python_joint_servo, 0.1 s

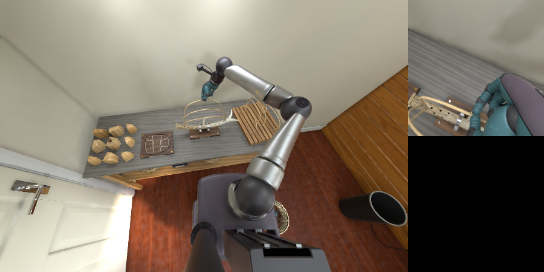R joints 33 80 91 79 108 -72 -135, 590 162 272, -49 30 -82, 87 19 -45, 0, tips 18 36 107, 19 51 109, 7 45 63, -10 43 56, -22 41 51. Torso joints 796. Base. Head 0 60. Camera 10 153 865, 50 0 -87, 0 -100 0
arm.servo_j([0.584, 1.402, 1.591, 1.385, 1.893, -1.260, -2.351])
arm.gripper.move(0.000)
arm.move_thumb(0.018, 0.036, 0.107)
arm.move_index(0.019, 0.051, 0.109)
arm.move_middle(0.007, 0.045, 0.063)
arm.move_ring(-0.010, 0.043, 0.056)
arm.move_little(-0.022, 0.041, 0.051)
torso.move(0.796)
base.move(0.000, 0.000, 0.000)
head.move(0.001, 1.048)

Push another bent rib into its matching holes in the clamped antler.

arm.servo_j([0.589, 1.402, 1.589, 1.395, 1.884, -1.249, -2.344])
arm.move_thumb(0.018, 0.042, 0.104)
arm.move_index(0.020, 0.046, 0.105)
arm.move_middle(0.007, 0.044, 0.063)
arm.move_little(-0.021, 0.041, 0.051)
